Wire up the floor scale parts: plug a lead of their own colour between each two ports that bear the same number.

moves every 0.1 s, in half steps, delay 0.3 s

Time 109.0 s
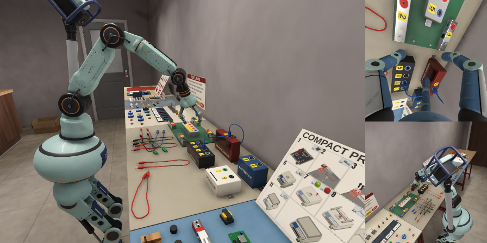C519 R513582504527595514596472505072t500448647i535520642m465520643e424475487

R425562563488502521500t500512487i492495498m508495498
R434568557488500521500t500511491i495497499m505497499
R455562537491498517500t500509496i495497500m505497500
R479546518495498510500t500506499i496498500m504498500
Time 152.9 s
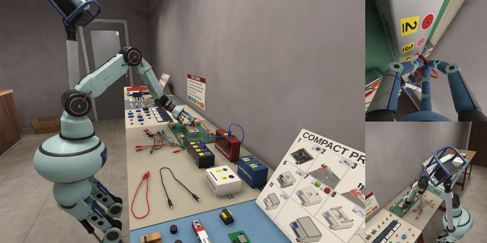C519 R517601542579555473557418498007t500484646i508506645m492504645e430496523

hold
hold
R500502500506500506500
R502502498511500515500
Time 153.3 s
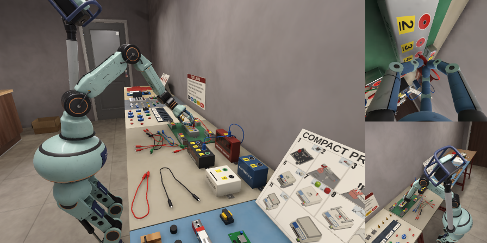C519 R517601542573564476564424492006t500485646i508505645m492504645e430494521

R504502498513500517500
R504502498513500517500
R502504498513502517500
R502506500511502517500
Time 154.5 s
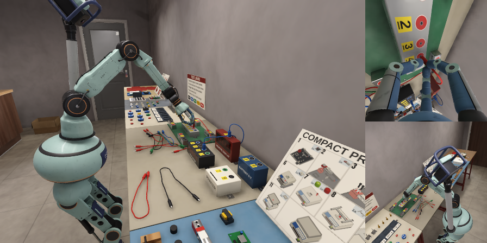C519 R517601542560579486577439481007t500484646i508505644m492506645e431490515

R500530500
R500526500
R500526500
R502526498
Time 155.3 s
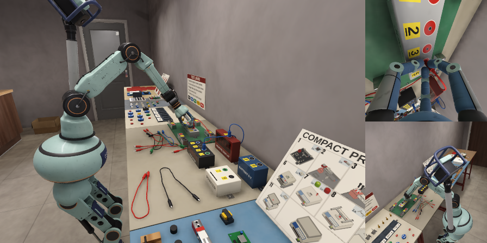C519 R517606542559579486577439482007t500487645i509505645m489503645e432492516

Rt500484499i510506499m490506499
Rt500487496i510506498m490505498
Rt500486496i510506498m489506498
Rt500480499i508504500m492504500
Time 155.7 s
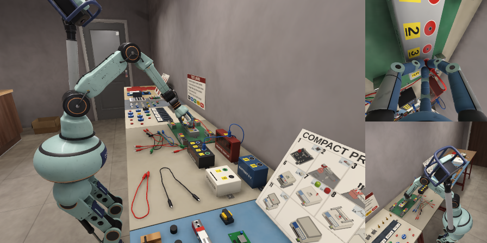C519 R517606542559579486577439481011t500486644i512507644m487504645e432493516

Rt500473504i505502501m495503501
Rt500472509i501501501
Rt500483510m500500501
hold
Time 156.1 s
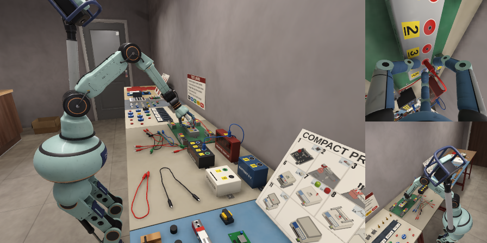C519 R517606542559579486577439481037t500474637i524514643m475511644e432492516

hold
R502514500
hold
hold
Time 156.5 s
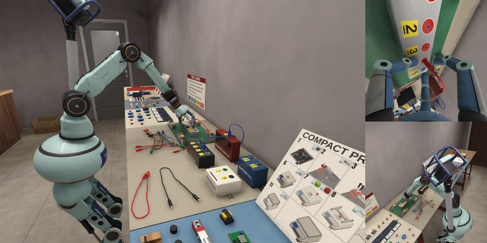C519 R517605542559580487577439481037t500475641i524514644m475511644e432492516

R504506500t500494506i501500503m502502502
R504498500
R506494500500502500500t500496505i499499502
R506490498500502502500t500499503
R506486498t500500501i496498499m504498499
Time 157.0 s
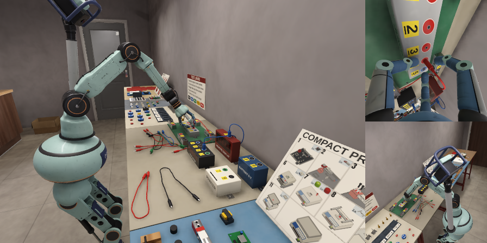C519 R517605542559580487578440481038t500475643i525514645m476512646e432491516

R504482500t500510496i486492494m515492494
R502480500t500518492i477487487m524487487
R502484500t500499501i503502501m496502501
R502492500500502502500
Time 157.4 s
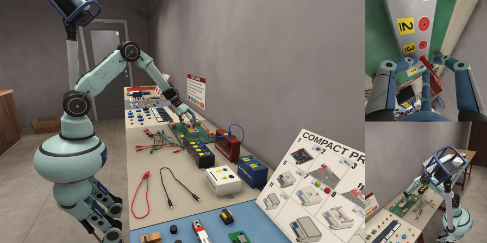C519 R518602542558581486578441481035t500473646i522513646m479512646e431490515

Ri514508507
R500500500500500500500
Rm498502501
Rm499501501
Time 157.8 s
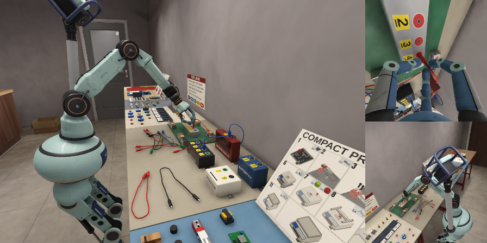C519 R518599542557581486579441480028t500476646i519511645m481510645e430489514

hold
R500500500
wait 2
R500504500
R502510500
R504512500
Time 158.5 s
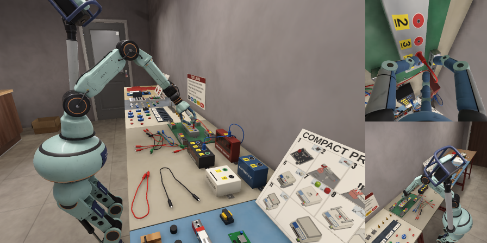C519 R518599542557581486578441480036t500474646i522513646m477513647e430489514

R502512500
R500508500
hold
hold
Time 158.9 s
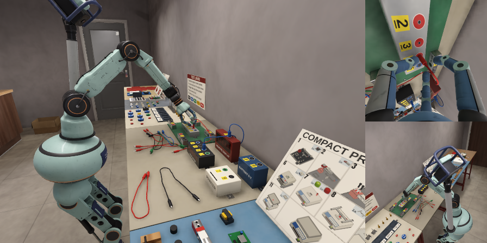C519 R519601542557581486578441480036t500474646i522513646m477513647e431491515

Rt500499500i492495500m508495500
Ri490494498m511494498
Ri489494498m511494498
Ri488493496m512493496
Ri489494496m511493496
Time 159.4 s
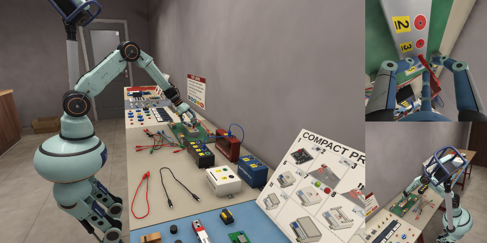C519 R518602542557581486578441480027t500474646i517510646m483510647e432491515

Ri489494495m511493495
Ri488494495m512494494
Rm513494493
Rm512495494
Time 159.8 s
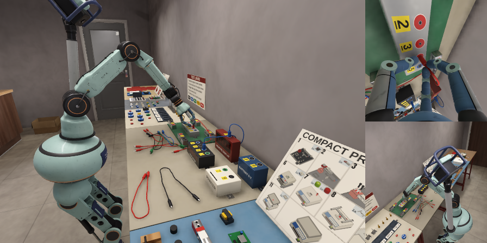C519 R519602542557581486578441480014t500473646i509504644m491504645e431491515

Ri489497494
Rm513496493
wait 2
R498510500
R498516500
R498522500
R498526500
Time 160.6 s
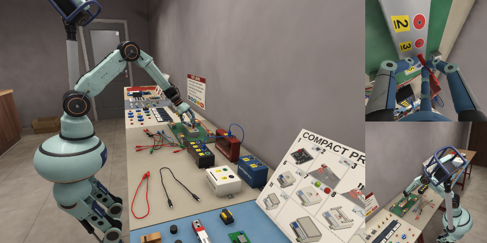C519 R519602542557581486578441480013t500474646i508503644m491503645e432491515

R498528500i488495494m512494493
R498530500
R500530500
hold
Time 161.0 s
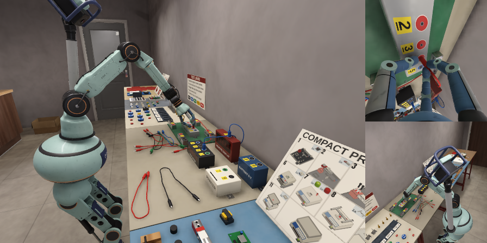C519 R518603542558580486578440480016t500473646i508506644m491507645e432492515

hold
R502518498
R502508498
R504500498
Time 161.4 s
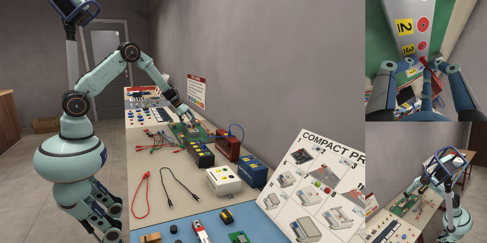C519 R518604542559580486577440480017t500473646i507508645m490508645e432492516

R504494498
R502492500i488496494m513494493
R500494500
R498494500
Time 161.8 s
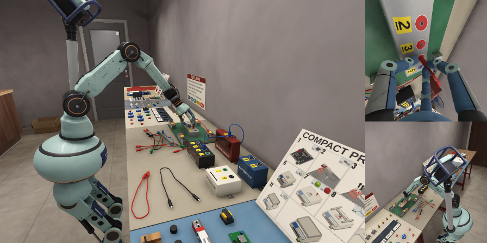C519 R519602542557581486578441480014t500473646i508503645m490504645e432491515

R498496500
hold
hold
Rt500501500i506508500m495507500
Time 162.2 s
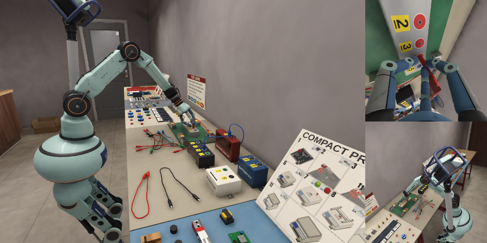C519 R519602542557581486578441480013t500473646i508502645m490502645e432491515

Rt500497500i523517502m479516502
R498496500i525519501m477518501
Rt500497500i516509501m485510501
Ri503501500m497501500
Ri497497501m503497501
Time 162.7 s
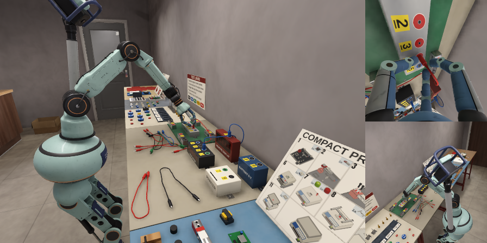C519 R518601542557581486578441480046t500471646i528517646m473517646e431490515

hold
hold
hold
R500498500
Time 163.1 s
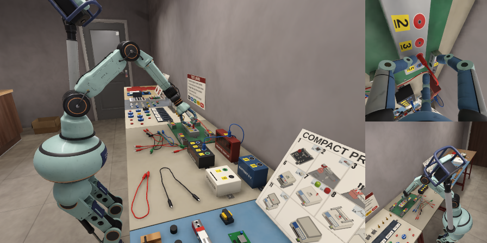C519 R519601542557581486578441480045t500470646i527516647m473516647e431490515

R498496502
R496490502
R492484499
R482470495
R473460484504502500500
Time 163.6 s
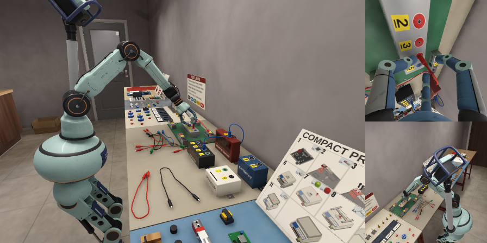C519 R518601542557581486578441480044t500470646i526515647m474515647e431490514

R459456455511512509500
R449458428521524518500
R448470414527532520500
R452486410529534520500
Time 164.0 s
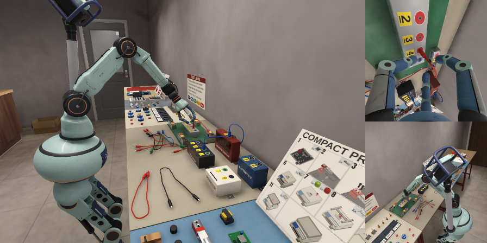C519 R513594539556582487579442478044t500470646i526515647m474515647e425482509

R456496413529536518500
R460500415529538516500
R462504417529540514500
R464508421527540512500
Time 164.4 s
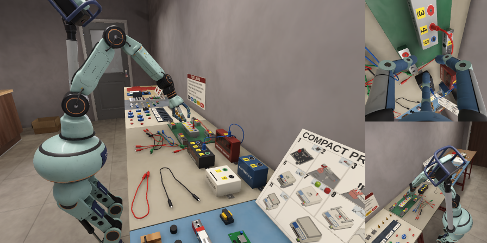C519 R502588521542591493577461450044t500470646i526515647m474515647e417472496

R464512419525542510500
R464514417523544508500
R462520415522546506500
R462528417518544505500
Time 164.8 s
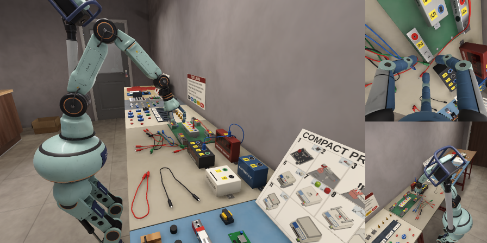C519 R493590503532595503560482422044t500470646i526515647m474515647e413468487

R470530438510532505500
R483528463504518506500
R493518481
R498506494
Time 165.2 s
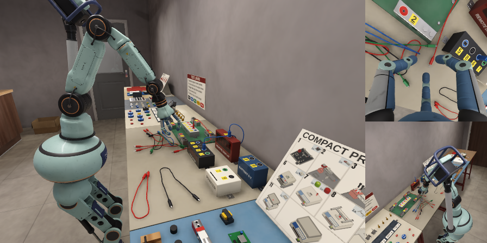C519 R486595486530595508533497406044t500470646i526515647m474515647e413467481

hold
hold
hold
R504496494496494500500t500505500i495497500m505497500
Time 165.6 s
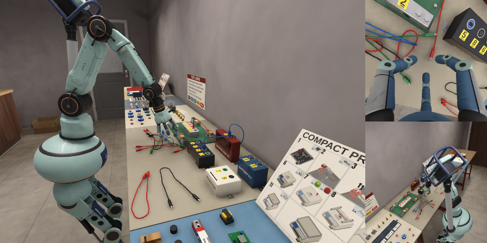C519 R484598482528596507528499404044t500470646i526515647m474515647e414468480

R509492489490488499500
R513494485484478503500t500505500i495497500
R515502483477470506500t500508497i489494495m511494495
R517508481473466506500t500501500i498499499m502499499
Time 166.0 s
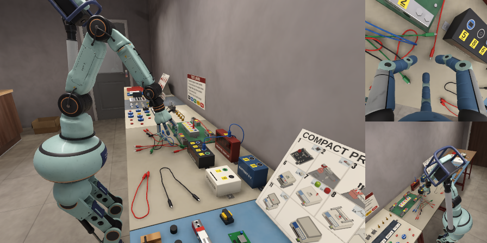C519 R485597481528596506531496405039t500473646i524514647m476514647e414468480

R517510481471466506500i501501501m499501501
R515514481469468508500i504502502
R515518481469470508500
R513524483477478506500
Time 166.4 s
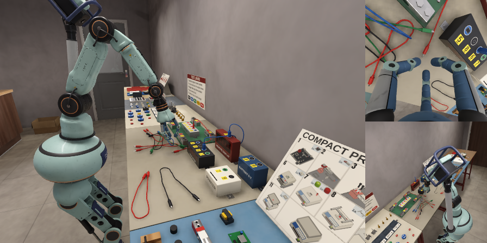C519 R488598477524597495552482416025t500478645i517510645m483510645e418470481

R511522489488486505500
R504514494
hold
R500500500
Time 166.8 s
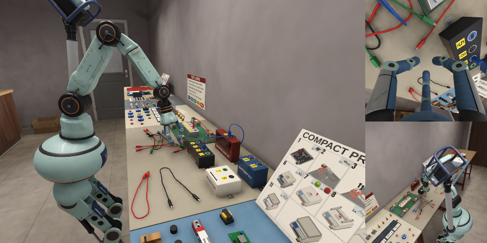C519 R491602473522596481568471433031t500476646i520512646m480512647e424474483

hold
hold
R500518500
R500534498500498500500
R502540498
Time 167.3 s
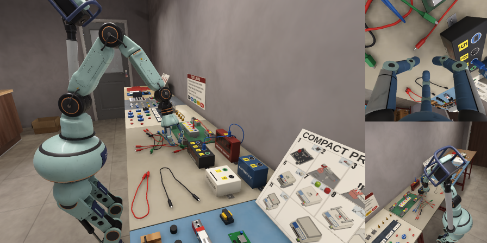C519 R491603472521596480569471434031t500476646i520512646m480512647e424475483

R502540498500498500500
R500532500
R500524500
R498518500
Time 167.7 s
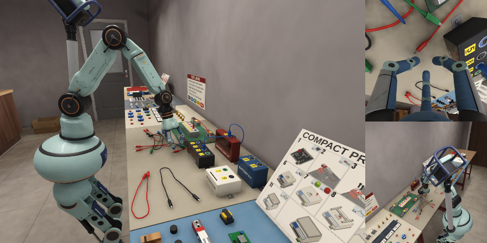C519 R492610472521596480570471435031t500476646i520512646m480512647e430479483

R500512500
R496506496
R493502489
R489500481
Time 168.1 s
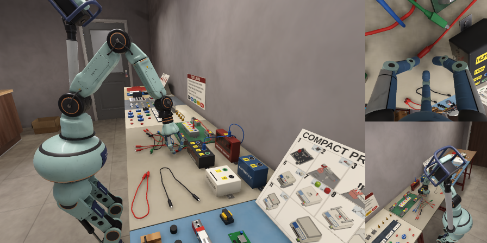C519 R492615472522596480570471435031t500476646i520512646m480512647e433481483

R488500475
R484500469
R481498464
R479498464
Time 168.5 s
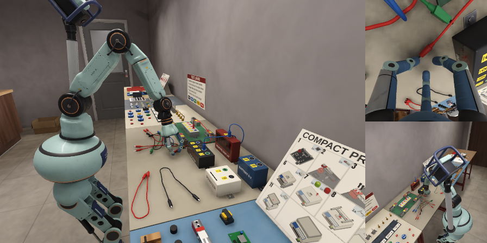C519 R490616469522596480570470435031t500476646i520512646m480512647e432481481

R482500467
R486502473
R491500481
R495498490
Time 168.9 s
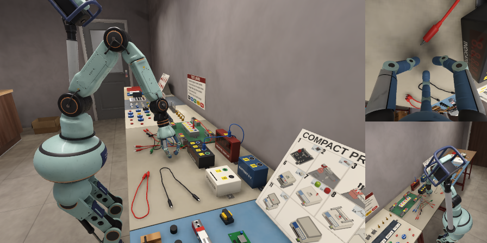C519 R486616461522596480570470435031t500476646i520512646m480512647e431479478

R498496498
R500492500
R500484500
R500470500
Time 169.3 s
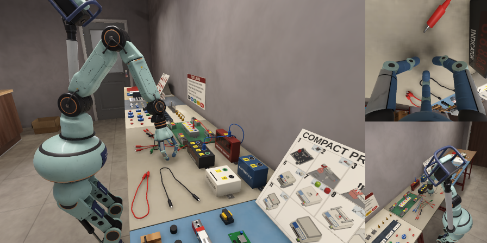C519 R484615457522596480570470435031t500476646i520512646m480512647e430479476

R500458500
R500454500
R500458500
R500474500
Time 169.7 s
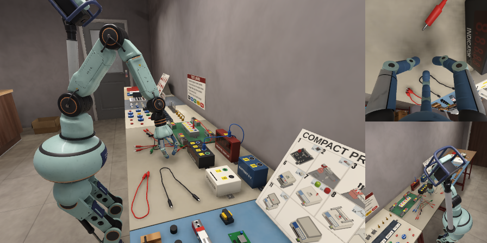C519 R484610458522596480570470435031t500476646i520512646m480512647e425475477

hold
hold
hold
Rt500497501i503502501m497501501
